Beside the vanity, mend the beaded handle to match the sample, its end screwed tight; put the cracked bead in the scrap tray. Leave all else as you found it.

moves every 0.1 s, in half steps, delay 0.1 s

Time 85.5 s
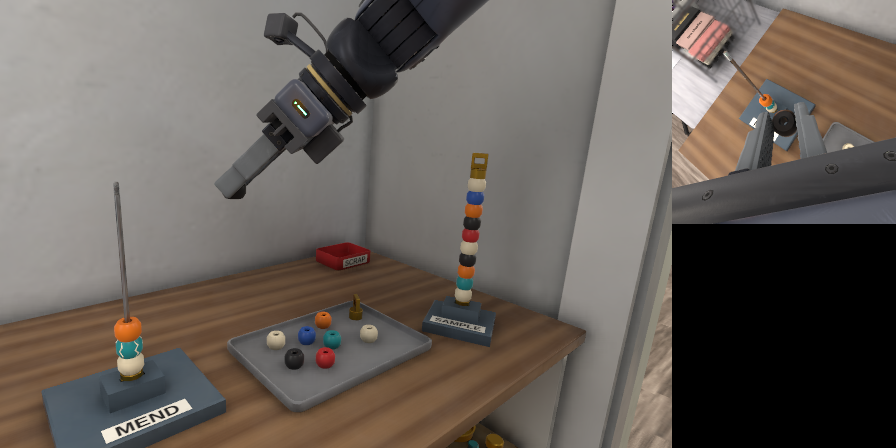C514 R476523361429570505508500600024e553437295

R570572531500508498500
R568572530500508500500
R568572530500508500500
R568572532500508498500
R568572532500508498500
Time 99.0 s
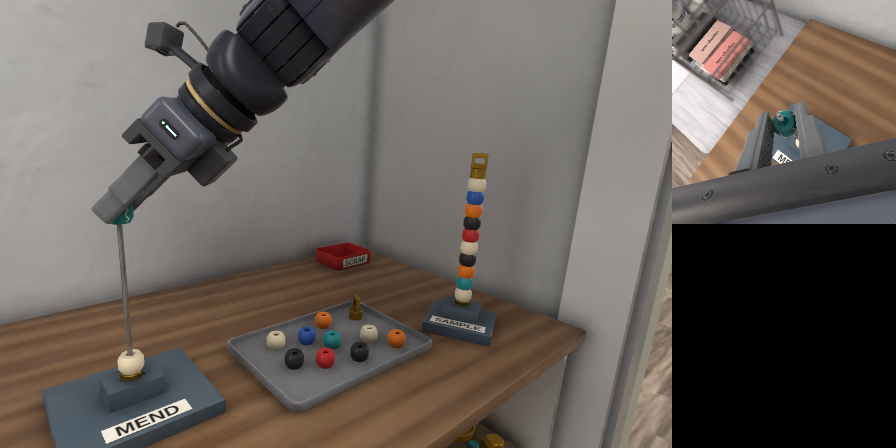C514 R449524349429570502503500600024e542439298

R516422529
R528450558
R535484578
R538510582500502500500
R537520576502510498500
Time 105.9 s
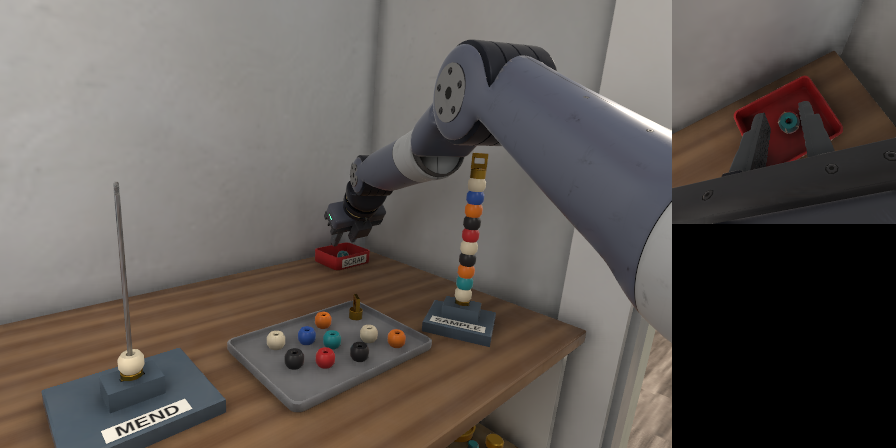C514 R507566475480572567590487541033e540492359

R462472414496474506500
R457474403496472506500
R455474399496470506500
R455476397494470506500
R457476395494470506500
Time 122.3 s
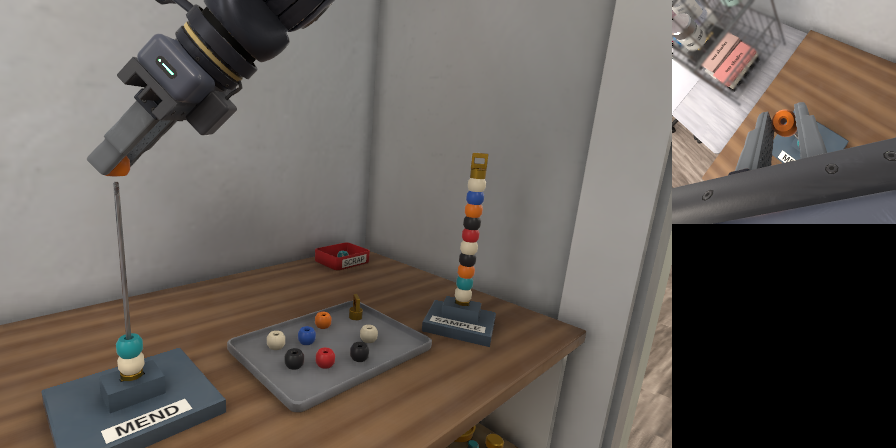C514 R449515349429571502503500600024e546438295

hold
R502504500
R502508500
R502512500
R502516500
R502532500
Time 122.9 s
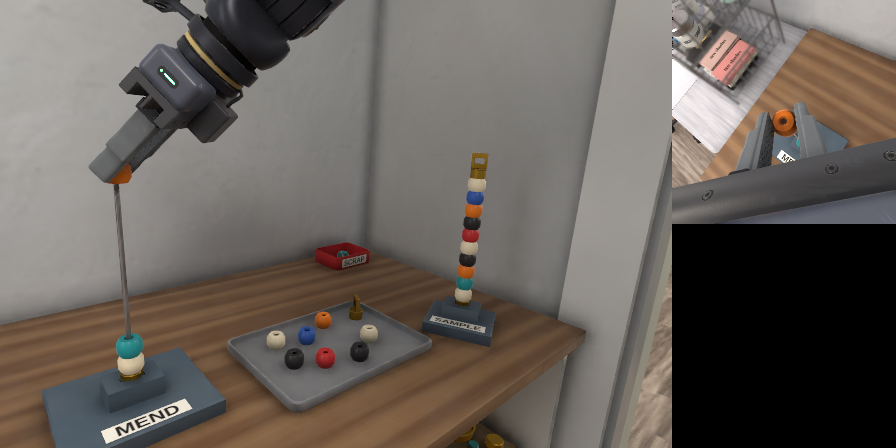C514 R449517349429571502503500600024e545438295

R502550500
R502564500
R502574500
R502580500
R502580500
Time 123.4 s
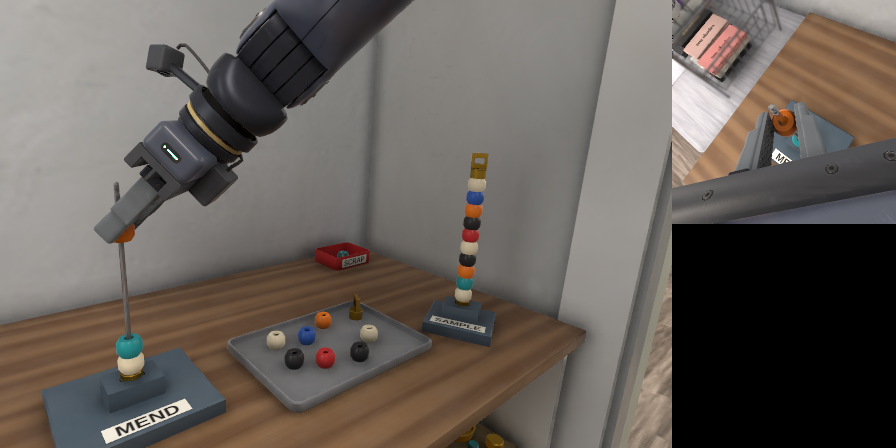C514 R449531349429571502503500600024e540440300

R502578500
R502576500
R502568500
R502556500
R502534500
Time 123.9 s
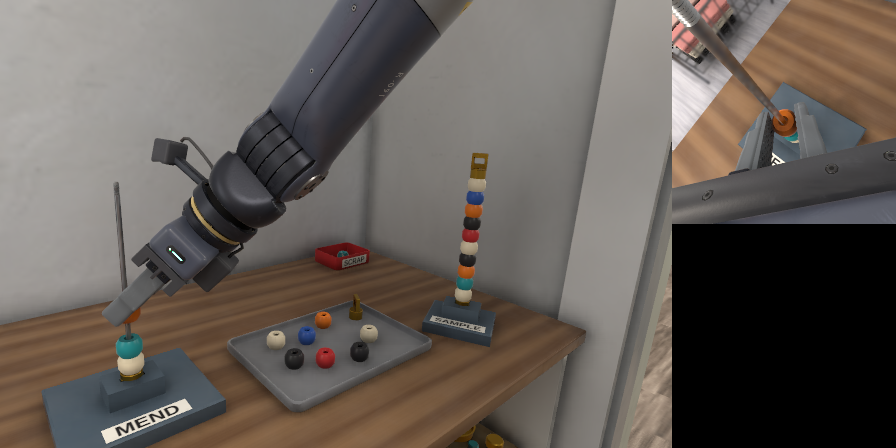C514 R449554349429571502503500600024e531447309

R502518500
hold
hold
hold
R502498500500500500518
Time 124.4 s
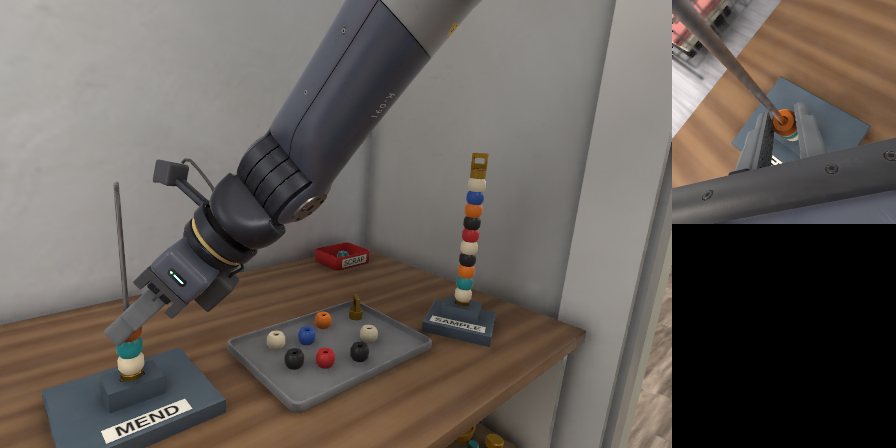C514 R449557349429571502503500600024e528449312

hold
hold
hold
hold
hold
R510500499
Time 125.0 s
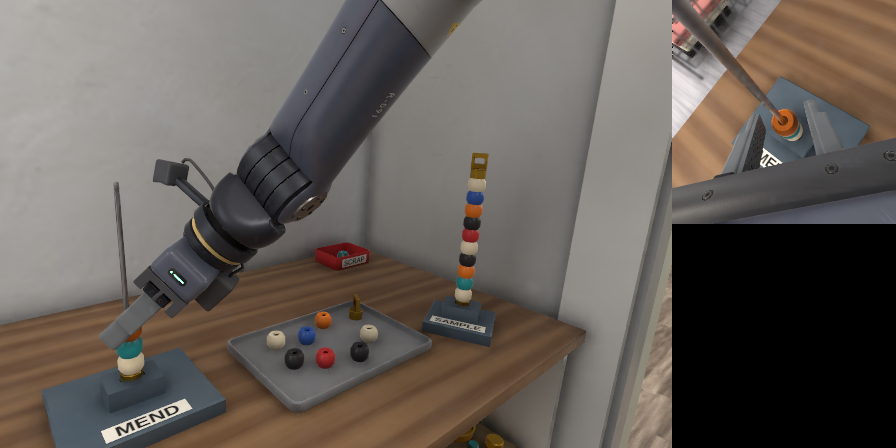C514 R449557349429571502503500600042e528449312

R524500498
R546498501
R568500503
R583502514500502500493
R590508532500506500500
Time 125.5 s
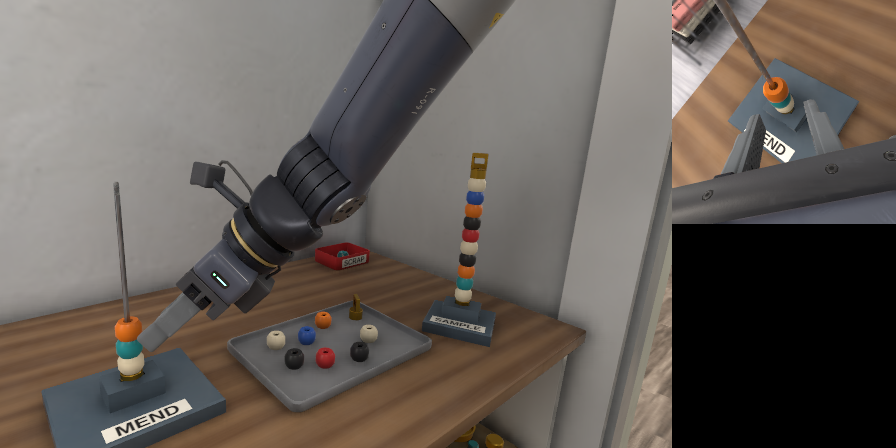C514 R458557349429571502503500600042e533447312

R591510544500508500500
R592512550500510500500
R594512552500510500500
R596512554500510500500
R594512552502510498500
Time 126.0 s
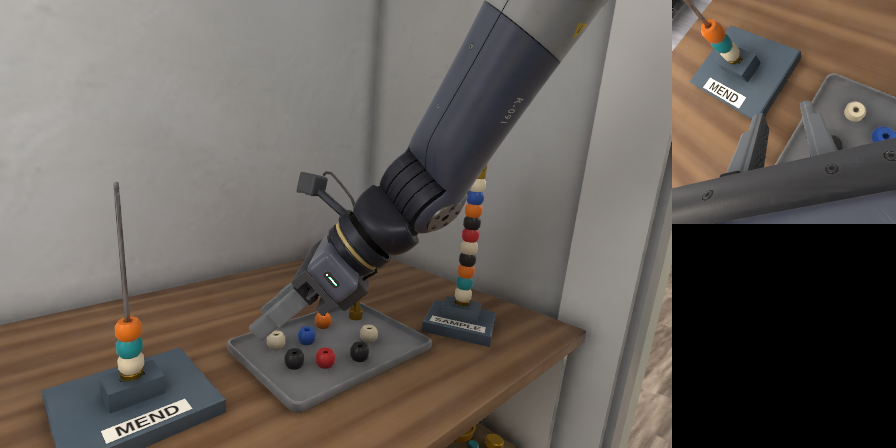C514 R483560360429570507511500599035e544446317

R592512552502510498500
R588518550500510500500
R581530547500510500500
R560536534
R531536516
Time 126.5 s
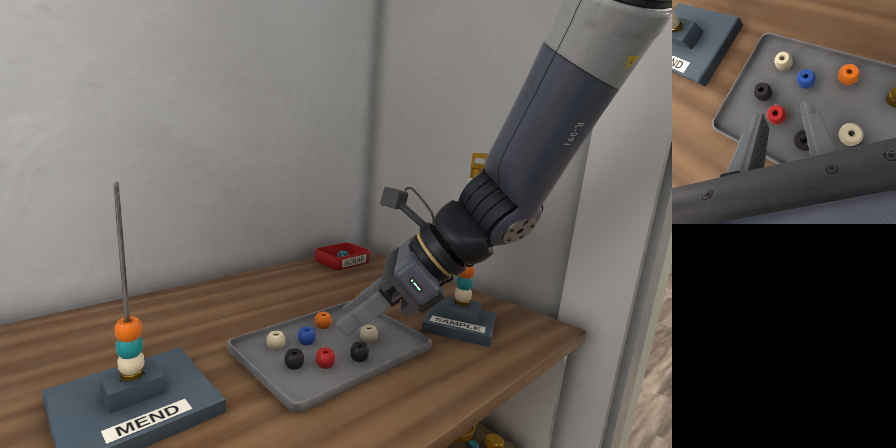C514 R508566375430570514520500598035e555449326

R510528503500502498500
R502512500
hold
hold
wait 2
R498500498
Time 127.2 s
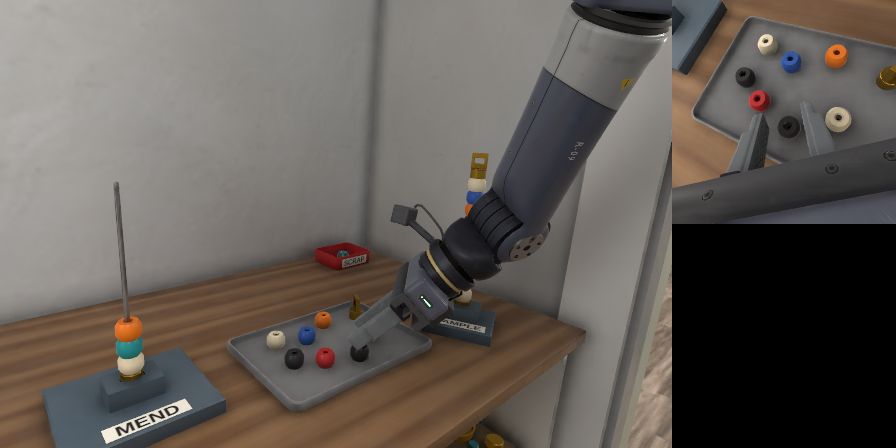C514 R511571376431571515521500598035e556452332

hold
hold
hold
R500510500
R500522500
R500528498
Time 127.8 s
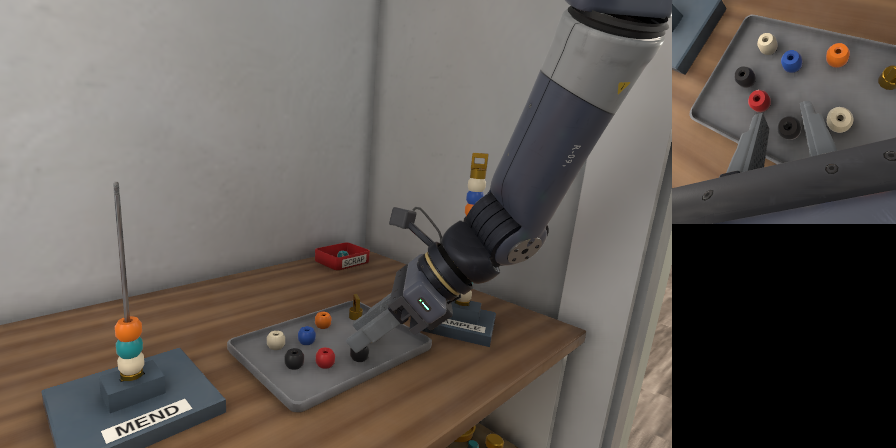C514 R510572376431571515521500598035e556453332

R502526498
R502516498
hold
hold
R500498500500500500482
hold
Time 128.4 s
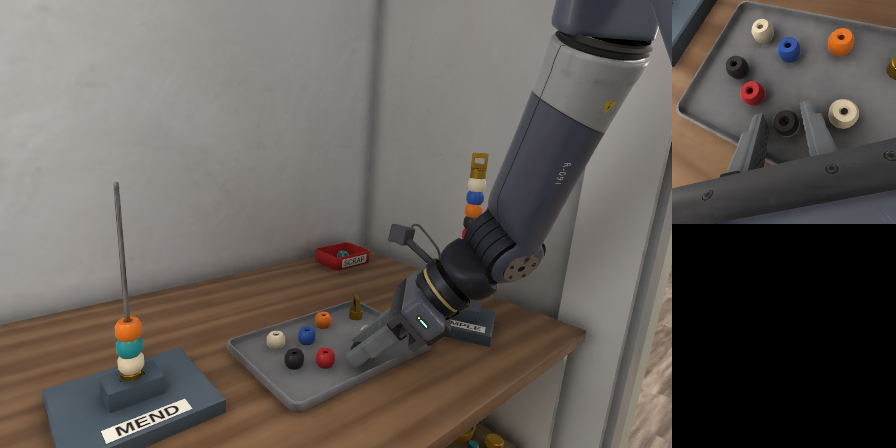C514 R510577376431571515521500598035e555456337

hold
hold
R502496498
R502482500
R498464498500500500492
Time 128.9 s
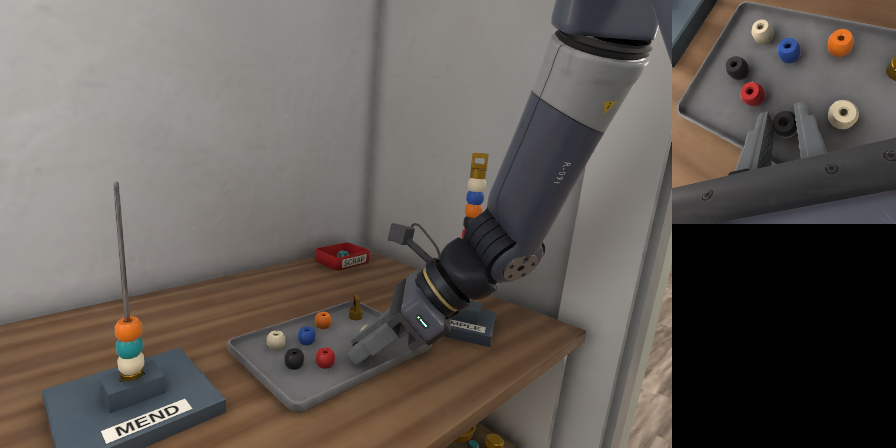C514 R510577376431571515521500598024e555456336

R487438493
R475416488500498502500
R456412479500494502500
R440416472500492500500
R432422468500492500500
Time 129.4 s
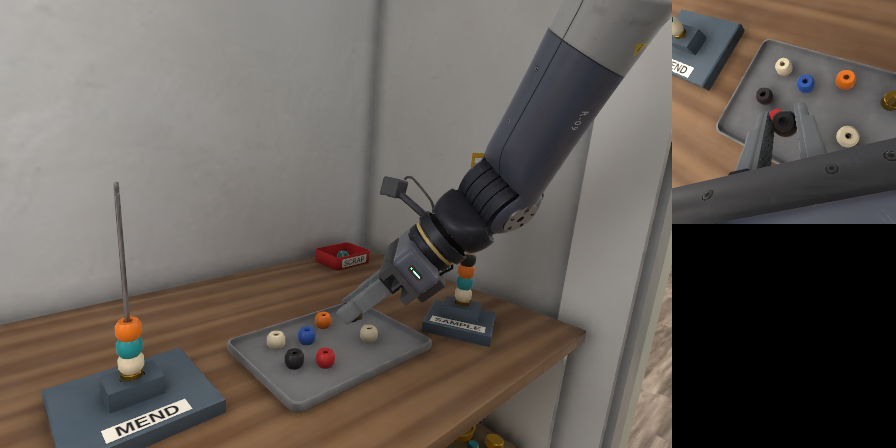C514 R505560374430571514519500598024e554446322

R432420466500492502500
R432422466500492502500
R432422468500492500500
R432422468500492500500
R432420468500492502500
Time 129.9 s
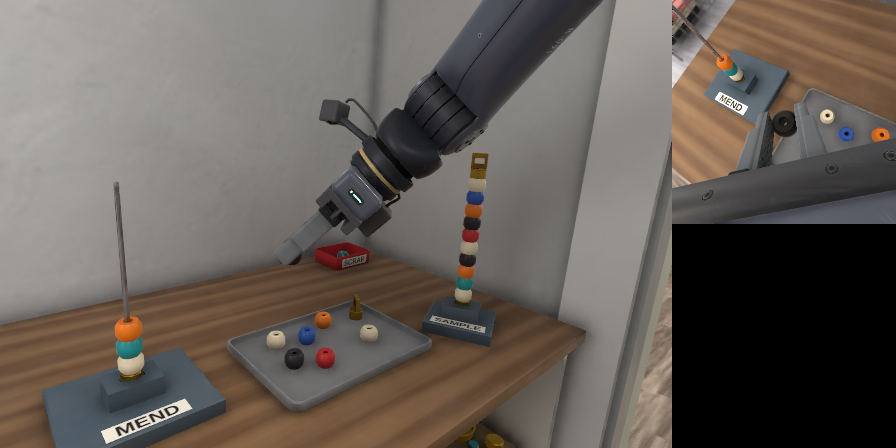C514 R486539365430571509512500599024e552439304

R432420468500492502500
R432424468498492502500
R430432467498492502500
R421440463500492500500
R415460462
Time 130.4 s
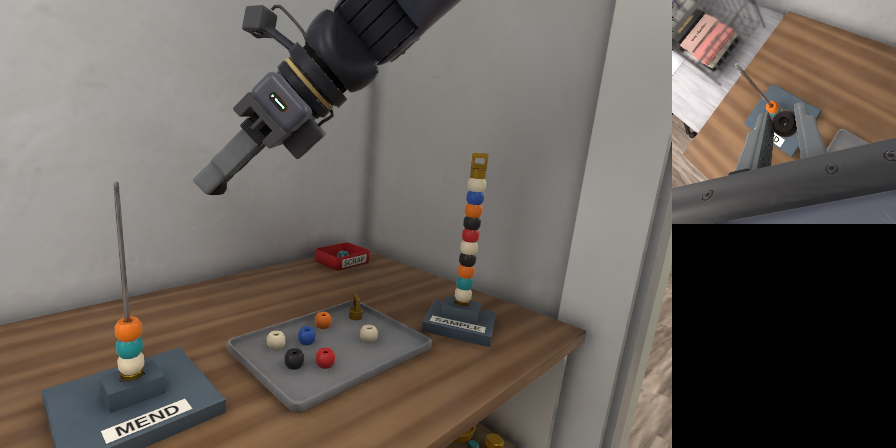C514 R467518357429571503505500600024e552437294

R417480463
R440500474
R469512486
R490512495
R498504498
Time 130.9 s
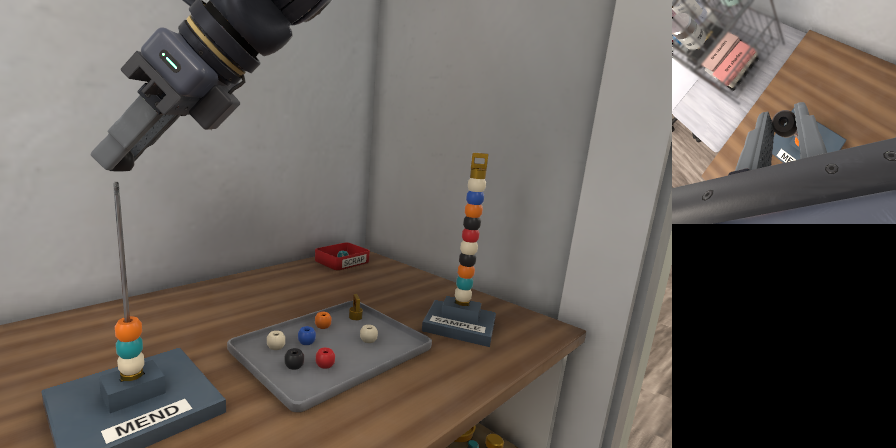C514 R449514349430571502503500600024e546438294

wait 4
R504498500
hold
hold
R502500502
hold
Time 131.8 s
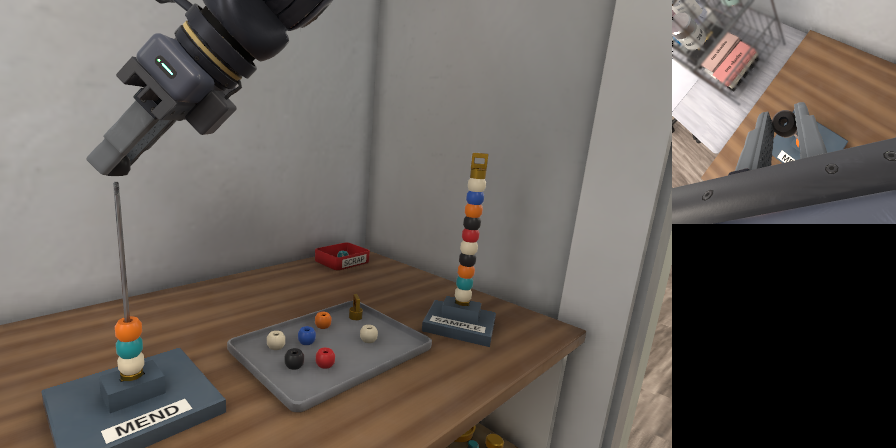C514 R449515349430571502503500600024e546438294

hold
R502504500
R502510500
R502512500
R502516500
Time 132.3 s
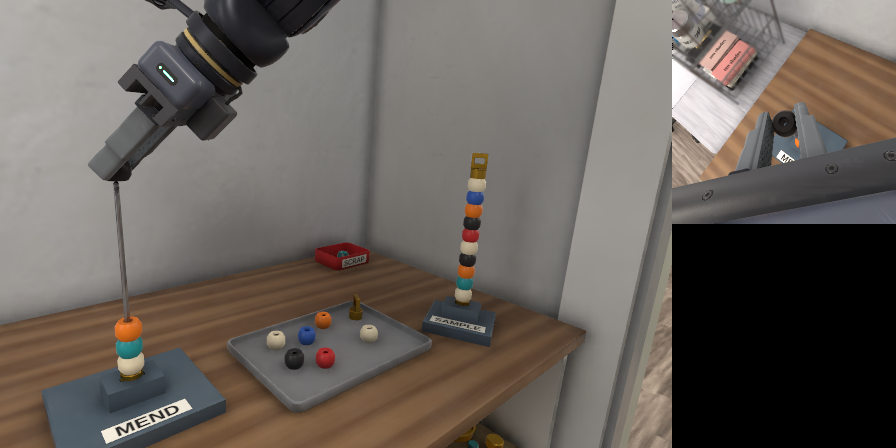C514 R449517349430571502503500600024e545438295

R502534500
R502558500
R502574500
R502586500
R502588500
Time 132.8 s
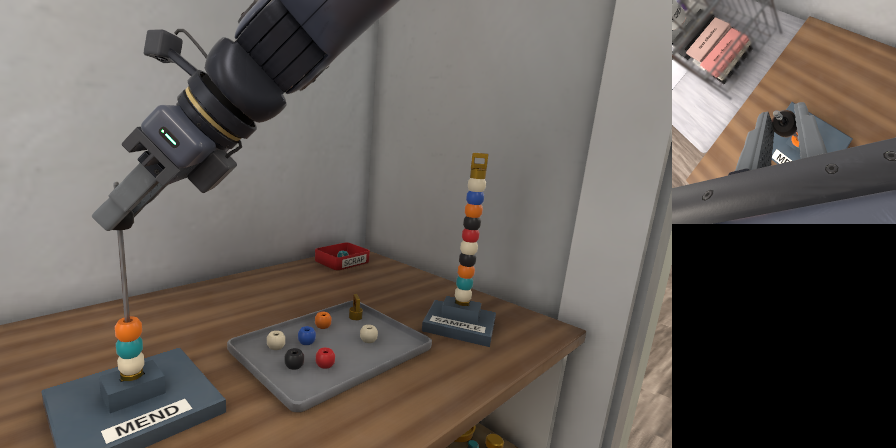C514 R449531349429571502503500600024e541440299

R502584500
R502578500
R502562500
R502540500
R502518500
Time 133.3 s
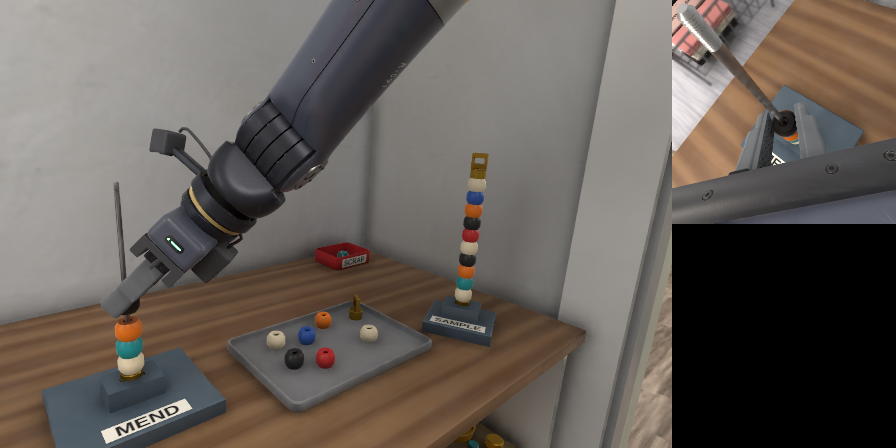C514 R449550349429571502503500600024e532446308

R502506500
hold
hold
R502498500500500500518
hold
hold
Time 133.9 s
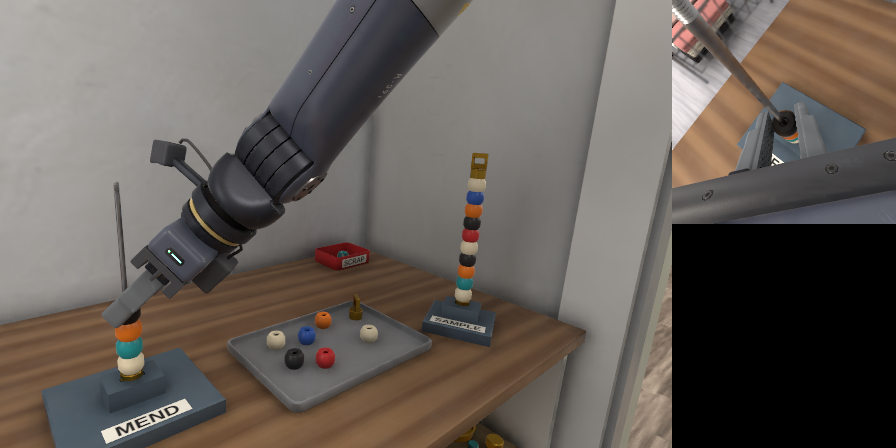C514 R449553349429571502503500600024e530447309

hold
R504498500
R518498499
R536500500
R558500504
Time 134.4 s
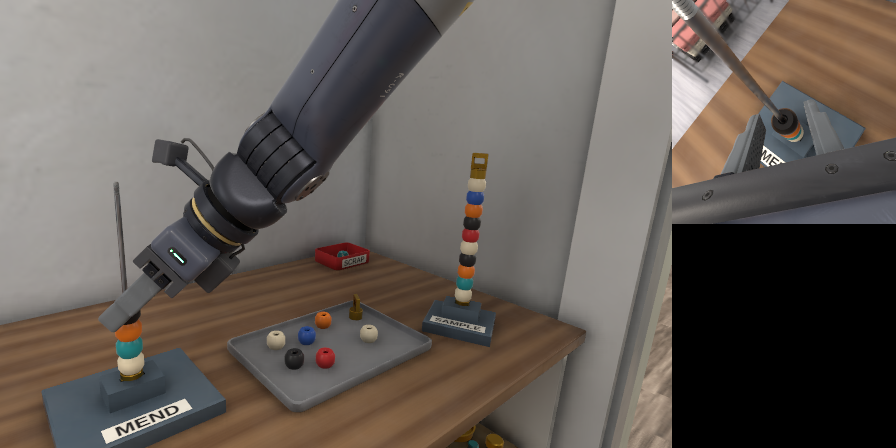C514 R450552349430571502503500600042e531446309

R577502511500502502493
R586508530500508500500
R587514548500514500500
R586518560500516500500
R587518566500516500500
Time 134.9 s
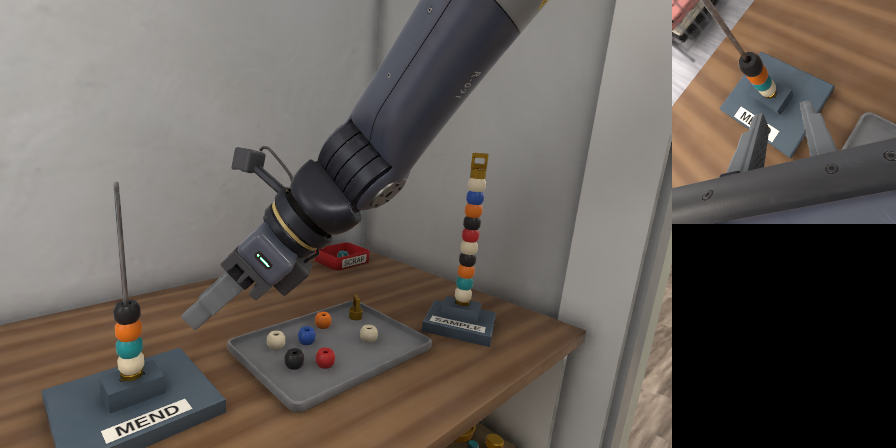C514 R469554355429570506508500600035e540444311

R587518566500518500500
R586518564500518498500
R586518564500516498500
R585518567500516500500
R587518566500518500500
